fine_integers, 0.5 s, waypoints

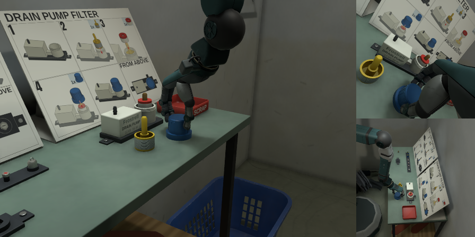R 491 -14 860, 0 0 -100, 100 -7 0, 45, tips 15 12 124, 21 72 125, 4 73 125. Base. Camera -42 487 1122, 68 -65 -33, -68 -73 2
49072,-1375,86039,22907,21443,40,4513,1534,1241,12430,2116,7203,12527,384,7304,12536,0,0,0

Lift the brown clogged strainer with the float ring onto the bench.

50348,-1289,92536,22905,21442,46,5577,1528,1133,12432,2117,8275,12536,383,8284,12570,10,0,2
